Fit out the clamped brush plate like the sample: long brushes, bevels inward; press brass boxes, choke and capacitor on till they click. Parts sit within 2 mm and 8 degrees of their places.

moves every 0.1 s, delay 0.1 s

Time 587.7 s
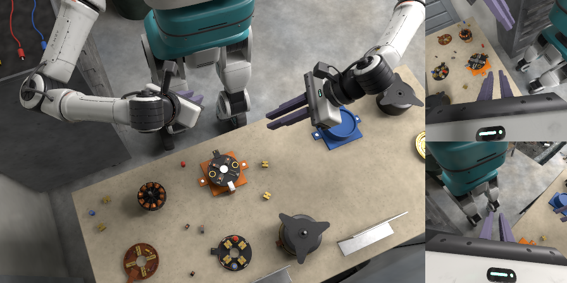C568 R494699363533577555586500449017e408677353 L541699346436577498497500600017e623651412

R496505469499518501500
R497505470499518501500
R497505470499518501500
R496506469499518501500
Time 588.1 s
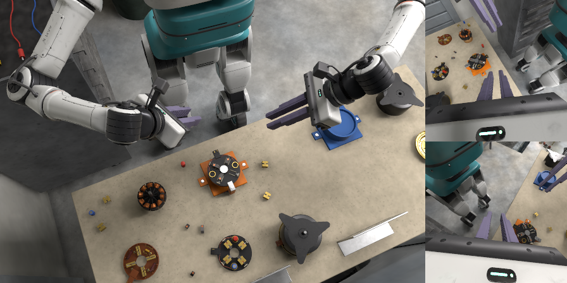C568 R492701349545578543569500428026e402675356 L540699346436577498497500600017e623651412

R496506469498518501500
R496506470499518501500
R496506470499518502500
R496507469499518502500
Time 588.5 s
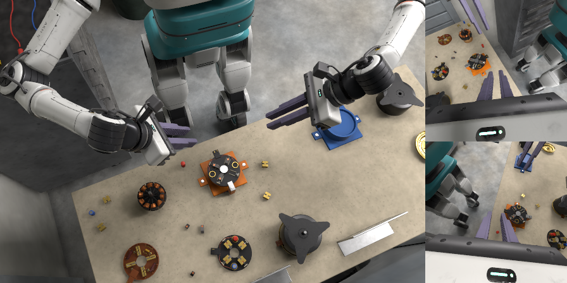C568 R491704336554579528546500411026e397674359 L540699346436577498497500600017e623651412

R496507469499518501500
R496507469499518501500
R496507469499518501500
R496507470500518502500
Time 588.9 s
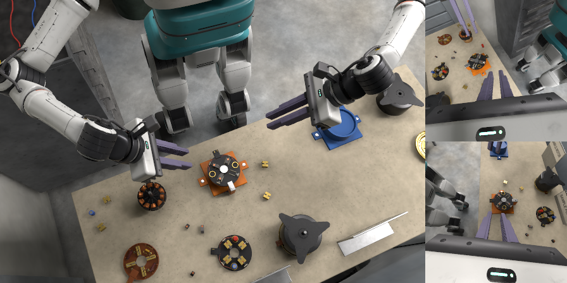C568 R489707322558581512520500402026e395674360 L540699346436577498497500600017e623651412

R495508470500518502500
R496508469499518501500
R496508469500518501500
R495508469500518501500
